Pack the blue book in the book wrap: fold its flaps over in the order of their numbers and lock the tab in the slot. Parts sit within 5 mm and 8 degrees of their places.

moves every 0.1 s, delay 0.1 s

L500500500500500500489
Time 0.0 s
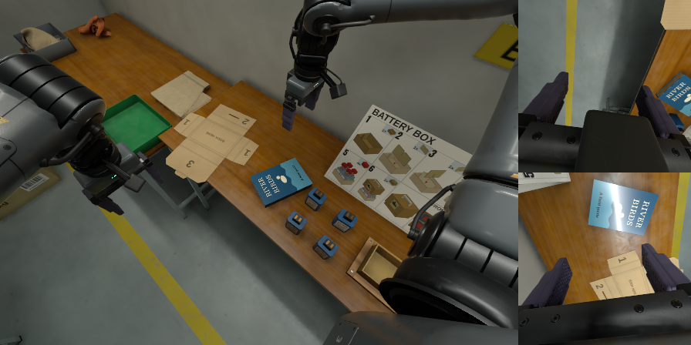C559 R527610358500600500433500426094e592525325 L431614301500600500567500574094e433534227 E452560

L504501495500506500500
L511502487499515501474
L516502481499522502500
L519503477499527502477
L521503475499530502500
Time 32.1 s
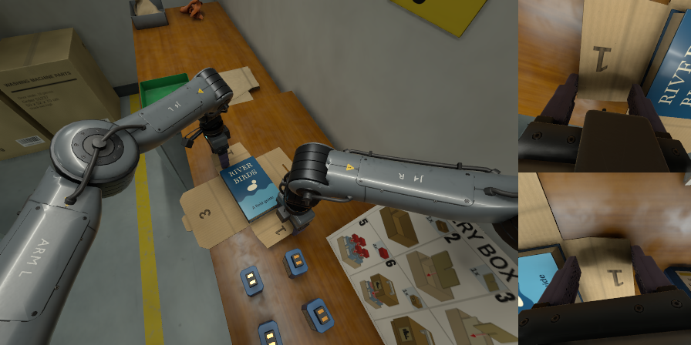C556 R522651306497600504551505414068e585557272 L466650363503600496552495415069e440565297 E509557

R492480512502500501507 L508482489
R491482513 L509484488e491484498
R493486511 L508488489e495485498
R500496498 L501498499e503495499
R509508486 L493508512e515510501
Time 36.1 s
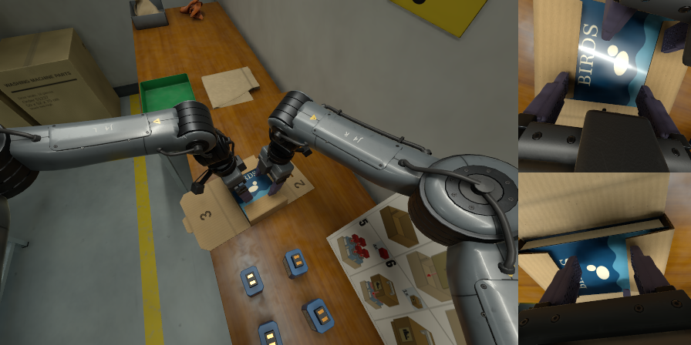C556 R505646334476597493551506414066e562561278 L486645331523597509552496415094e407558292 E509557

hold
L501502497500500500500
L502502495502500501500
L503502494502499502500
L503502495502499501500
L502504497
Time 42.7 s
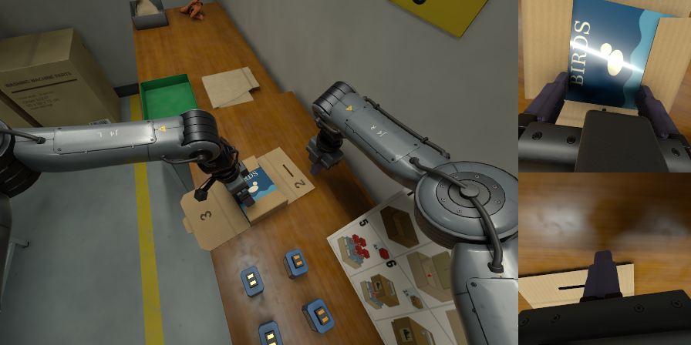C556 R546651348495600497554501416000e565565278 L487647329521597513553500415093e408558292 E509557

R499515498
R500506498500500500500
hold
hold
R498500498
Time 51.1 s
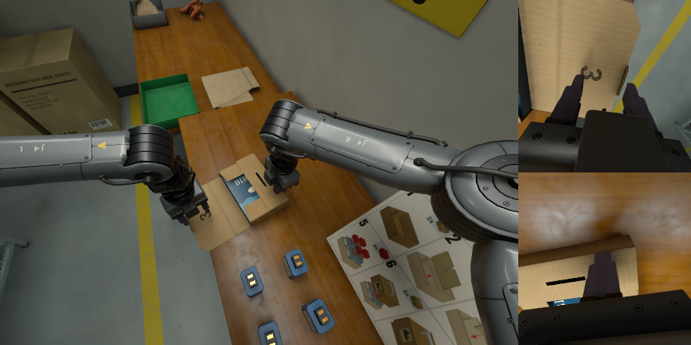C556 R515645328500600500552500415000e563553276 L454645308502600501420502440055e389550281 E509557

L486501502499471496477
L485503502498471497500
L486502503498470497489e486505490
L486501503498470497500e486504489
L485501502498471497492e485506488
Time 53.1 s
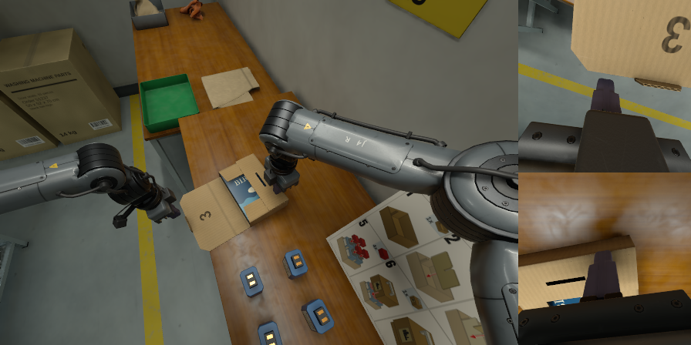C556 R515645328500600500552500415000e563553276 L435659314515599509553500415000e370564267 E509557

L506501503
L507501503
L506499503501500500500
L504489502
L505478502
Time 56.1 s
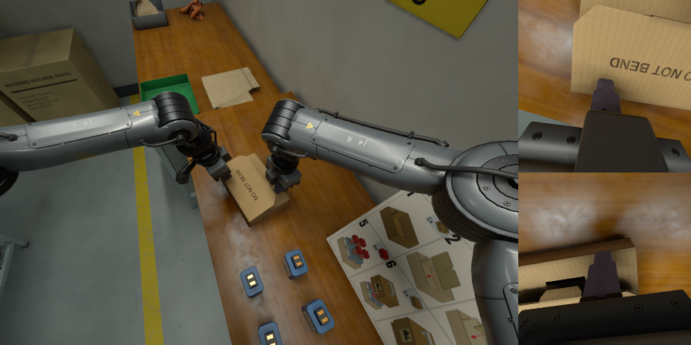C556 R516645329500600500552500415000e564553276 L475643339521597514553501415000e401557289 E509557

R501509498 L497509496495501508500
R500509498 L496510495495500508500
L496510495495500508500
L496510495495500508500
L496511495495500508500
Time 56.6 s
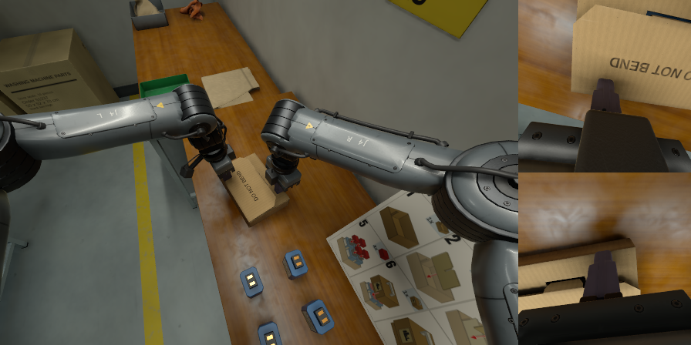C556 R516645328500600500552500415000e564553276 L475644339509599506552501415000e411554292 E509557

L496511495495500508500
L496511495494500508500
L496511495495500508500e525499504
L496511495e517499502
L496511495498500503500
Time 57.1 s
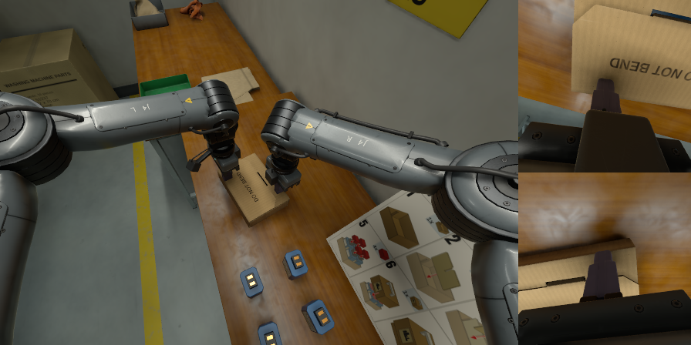C556 R516645328500600500552500415000e564553276 L475644339497600499552501415000e423552294 E509557

hold
hold
L496507495
L495501495
L491493492e496490497
L488485491e492479493
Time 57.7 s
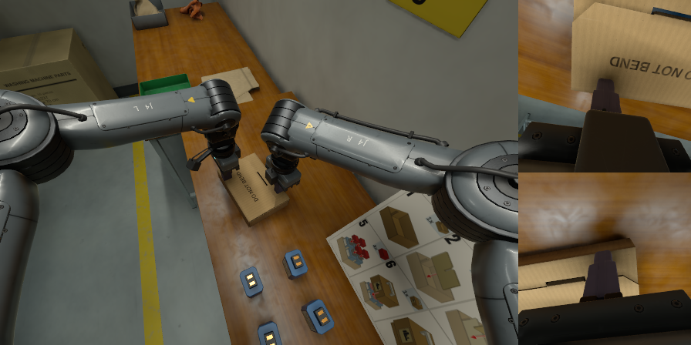C556 R516645329500600500552501415000e564553276 L474644339496600498552500415000e424552294 E509557

L488481493
L489484493
L493491494
hold
hold
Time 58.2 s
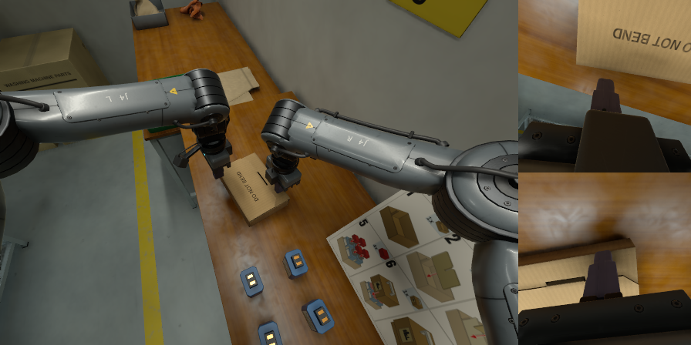C556 R516645329500600501552501415000e564553276 L469636336496600498552500415000e419544291 E509557

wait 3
L499501499
hold
hold
R500503498
R501496498
R504485500
R508476505500500500516 L500499500500500500516
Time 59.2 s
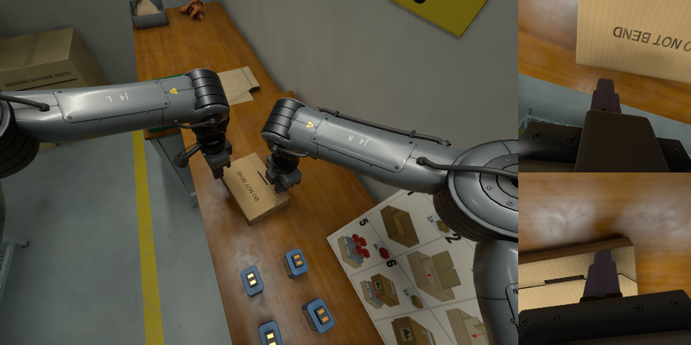C556 R516644328500600500553500415000e564553276 L469636336495600497552500415000e419544292 E509557

R512474508e503483495 L496495500501500499500
R513477508500500500535e502481494 L492491498501500499535
R513482506e502485495 L489488497501500499500
R512486506500500500540 L488487497501500498540
R513487506500501500530 L488486497501500498533
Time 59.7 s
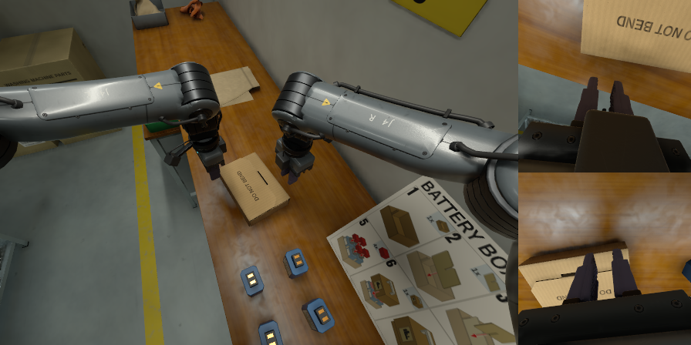C556 R522631332500600500553500415030e566544274 L466632335497600499552501415027e415542290 E509557

R512487506500501500533 L488487497500500499536
R512487506 L489487497500500499500e489488491
R511488505 L490488497501500499500e490485490
R506493503 L493493498e494489493
hold
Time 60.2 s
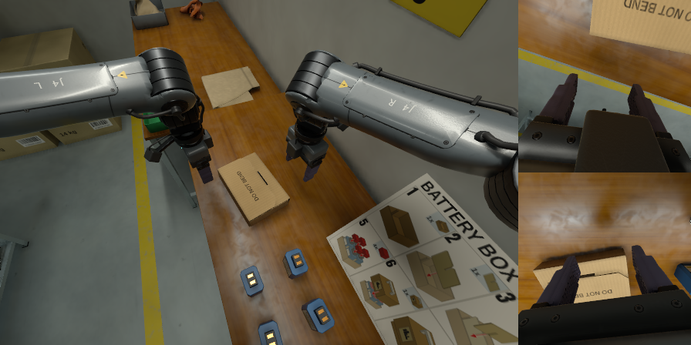C556 R528625335500600500552501414070e567541272 L460625333500600501552501415071e407537285 E509557

hold
hold
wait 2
R500501500 L501500501
hold
hold
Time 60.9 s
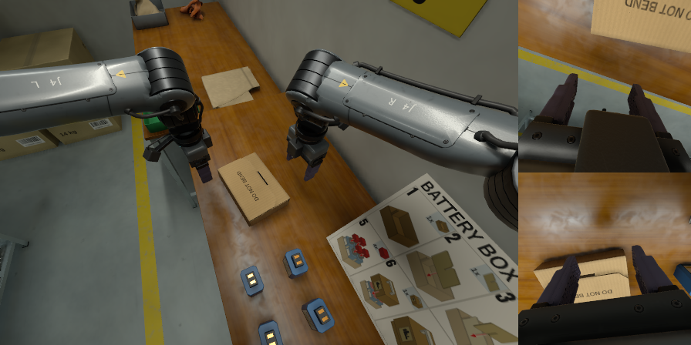C556 R528625335500600500552500414070e567540272 L460625333500600501552501415071e407536285 E509557

hold
hold
hold
hold
hold
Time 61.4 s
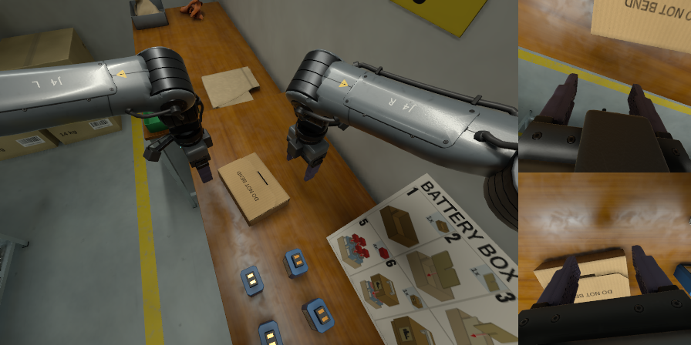C556 R528625335500600500552500414070e567541272 L460625333499600500552501415071e407536285 E509557

hold
hold
hold
hold
hold
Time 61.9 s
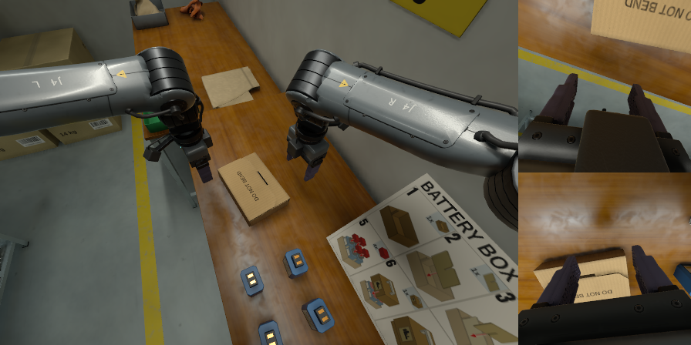C556 R528625335500600500552500414070e567541272 L460625333499600500552501415071e407536285 E509557

done
